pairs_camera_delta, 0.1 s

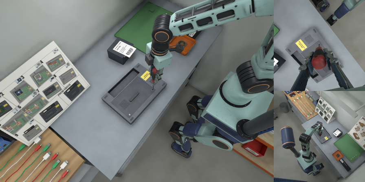R 83 -72 811, 0 45 90, 46 79 -40, 31. Base. Camera 884, 0 -45 -89

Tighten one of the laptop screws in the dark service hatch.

position x=+0 y=+0 z=+1 rotation rx=+0.1 ry=+0.2 rz=+0.0 grip=-9 | base forward=+0 left=+0 turn_left=+0.0
